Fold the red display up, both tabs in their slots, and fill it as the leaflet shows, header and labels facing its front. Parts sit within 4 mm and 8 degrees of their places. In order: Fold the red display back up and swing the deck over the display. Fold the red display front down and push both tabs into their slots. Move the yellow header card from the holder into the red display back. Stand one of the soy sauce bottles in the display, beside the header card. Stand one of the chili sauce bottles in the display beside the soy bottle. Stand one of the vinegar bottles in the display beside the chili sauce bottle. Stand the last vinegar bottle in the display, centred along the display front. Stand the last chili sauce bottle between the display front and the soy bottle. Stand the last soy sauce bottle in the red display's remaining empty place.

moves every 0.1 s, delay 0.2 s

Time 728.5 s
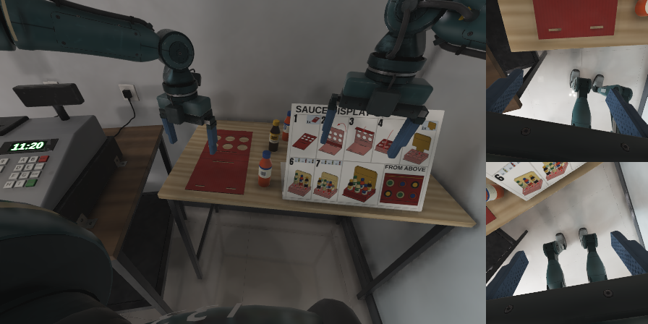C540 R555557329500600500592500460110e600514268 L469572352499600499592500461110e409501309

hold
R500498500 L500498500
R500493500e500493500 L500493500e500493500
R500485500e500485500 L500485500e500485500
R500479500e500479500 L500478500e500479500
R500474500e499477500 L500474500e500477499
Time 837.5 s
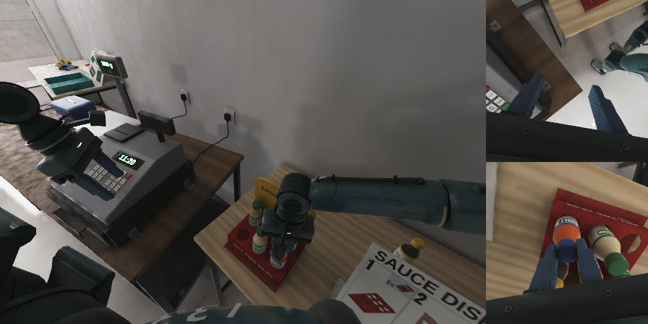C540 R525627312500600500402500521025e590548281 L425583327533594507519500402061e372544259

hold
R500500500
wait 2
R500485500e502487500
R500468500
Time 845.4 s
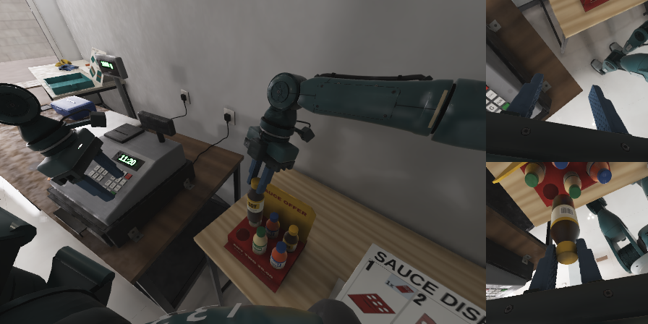C540 R505586329474595484551499414025e573524285 L425583327533594507519500402061e372544259

R499538502
R501538501500501500500
R501536500500501500500
R501532500e496514502
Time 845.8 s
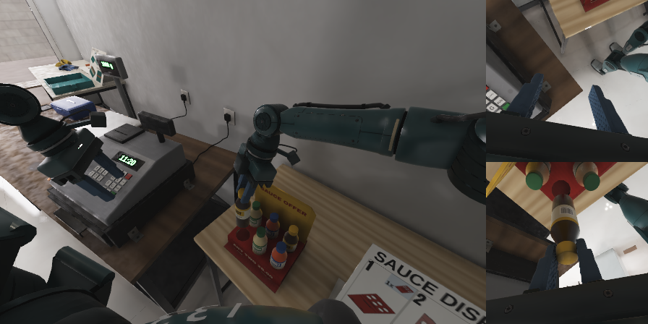C540 R499601333472595490533500406025e568532287 L425583327533594507519500402061e372544259

R501519500e497507501
R501507500
hold
hold
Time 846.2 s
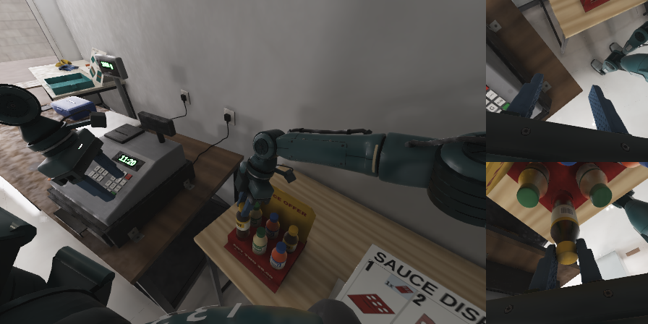C540 R499614333471595490532500405025e567538288 L425584327533594507519500402061e372544259

R500499500
hold
hold
R500499500
hold
R500499500
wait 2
R500505500
R500510500
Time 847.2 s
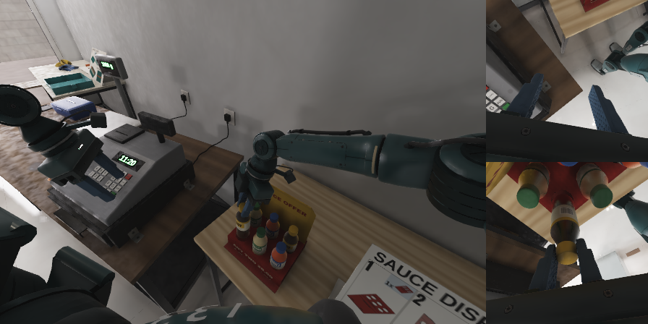C540 R499614333471595490533500405025e567539288 L425584327533594507519500402061e372544259

R500513500
R500514501
R500518500500499500500
R500521500500497500500
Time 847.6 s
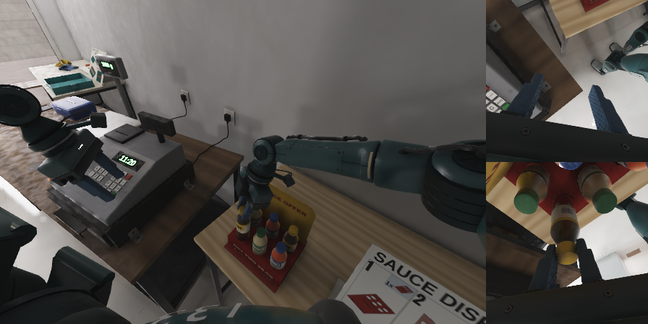C540 R499618333471595490533500405025e566541288 L425584327533594507519500402061e372544259

R500520500
R500516500
R500509500
R500503500500499500500
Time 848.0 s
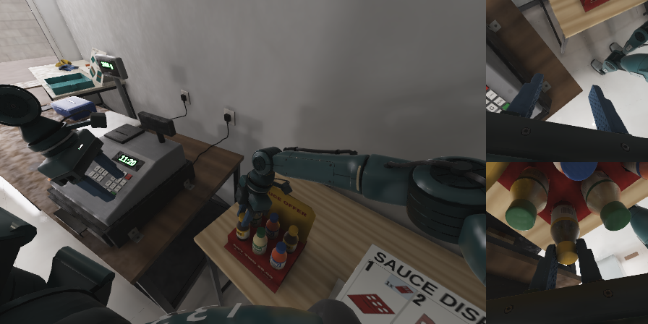C540 R499627333472595489535500406025e565547288 L425584327533594507519500402061e372544259

hold
hold
R501501500500500500527
hold
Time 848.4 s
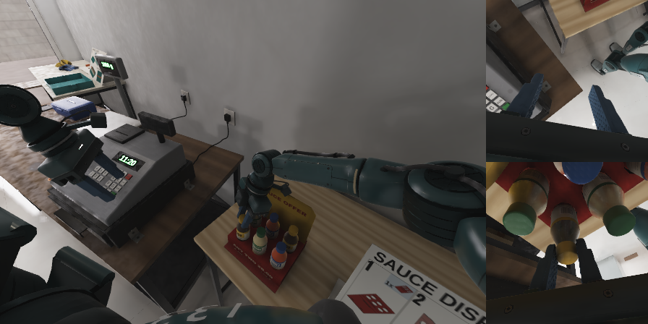C540 R499628333472595489536500407025e564548288 L425584327533594507519500402061e372544259

hold
hold
hold
hold
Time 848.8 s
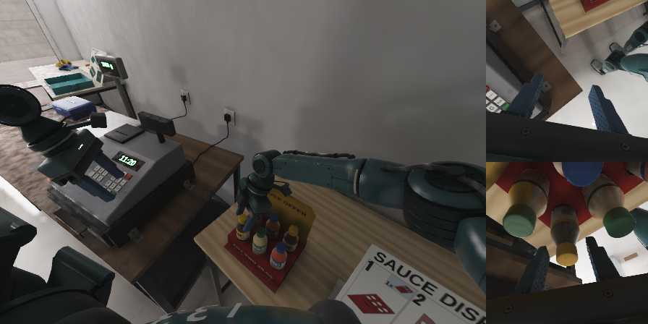C540 R499628333472595489536500407052e564549288 L425584327533594507519500402061e372544259

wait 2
R504484502
R507468503502497500504e510476500
R507455503507487502500
R505452501512476505507
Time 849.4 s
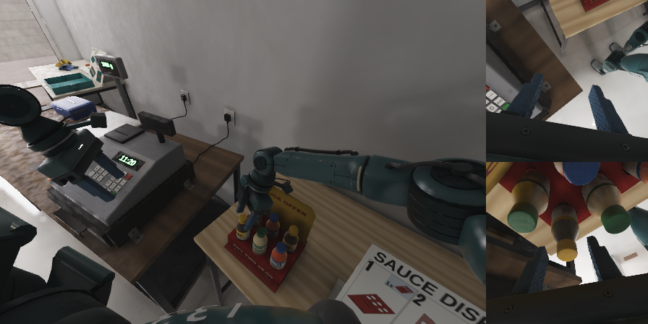C540 R500626333472595489536500407052e565547288 L425584327533594507519500402061e372544259

R507455499515469506500
R513462495517467505500
R524472489518467504500e540483485
R534480484518467503500e548488479
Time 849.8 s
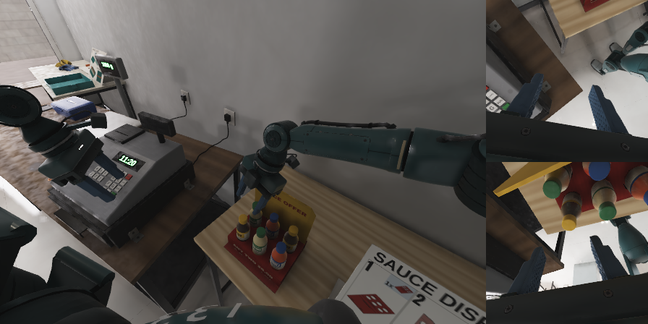C540 R503606334468595496566519427060e574536287 L425584327533594507519500402061e372544259

R541485481518467503500e552495474
R544487480519467503500e552498469
R545489479519467502500
R545489478519467501500
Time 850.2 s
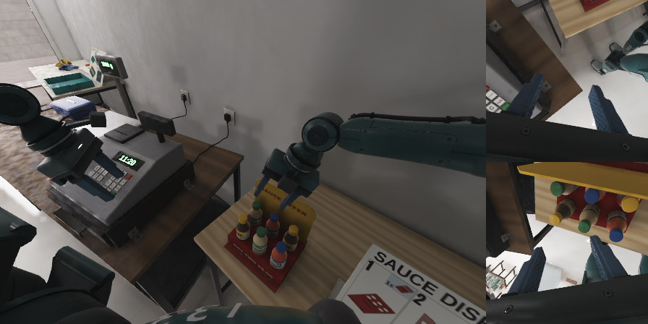C540 R518597327463593506589537473060e593531278 L425583327534594507519500402061e372544259

R545489478520467500500
R546488479521468499500
R546487478521468498500e536505449
R547488478522468497500e531506447
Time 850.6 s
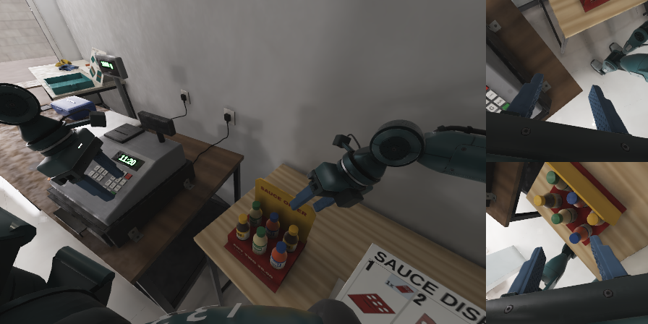C540 R537591318457589514588538528060e614533261 L425583327534594507519500402061e372544259

R548487477522469497500e527508443
R549488477522470496500
R544489480520474496500
R535491484517479496500
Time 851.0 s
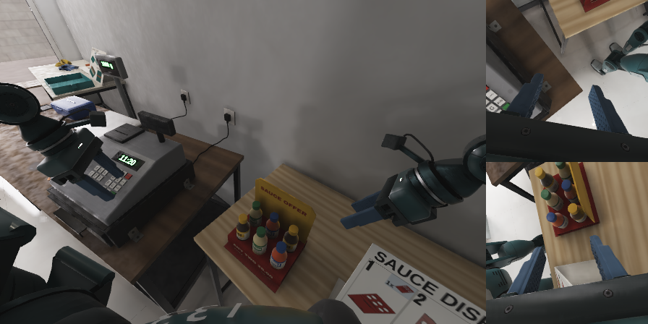C540 R558586309452585521565519573060e628536239 L425583327534594507519500402061e372544259

R520494491510487498500
hold
hold
hold
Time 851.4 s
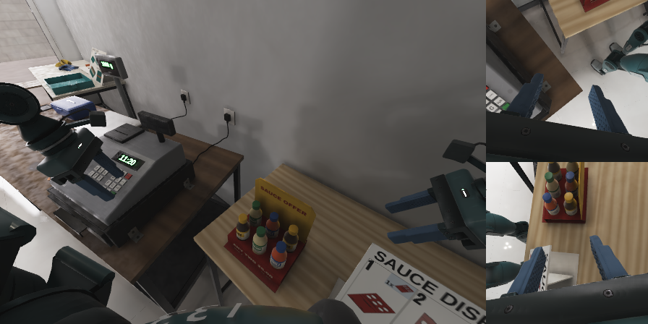C540 R570582303449582526545500589060e632539221 L425583327533594507519500402061e372544259

hold
hold
hold
hold
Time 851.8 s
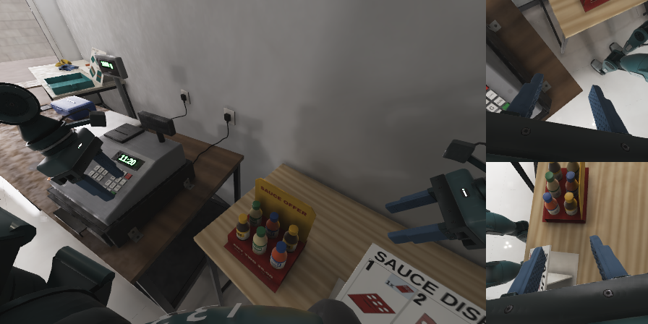C540 R570582303449582525545500589060e632539221 L425583327533594507519500402061e372544259

hold
hold
hold
hold
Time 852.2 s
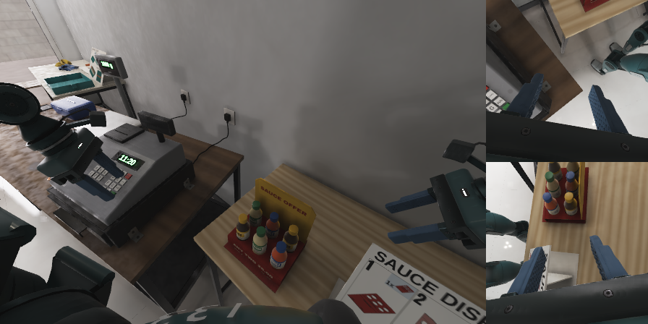C540 R570582303449582525545500589060e632539221 L425583327533594507519500402061e372544259

hold
hold
hold
hold
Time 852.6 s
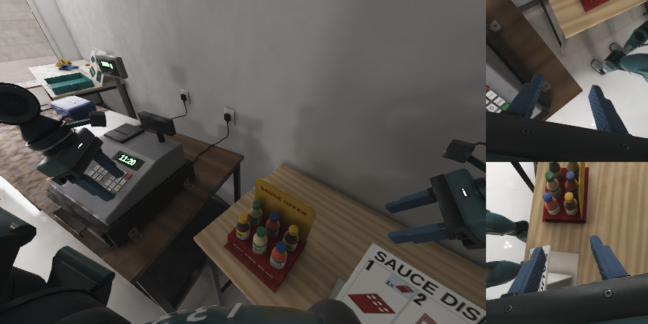C540 R570582303449582525545500589060e632539221 L425583327533594507519500402061e372544259

done
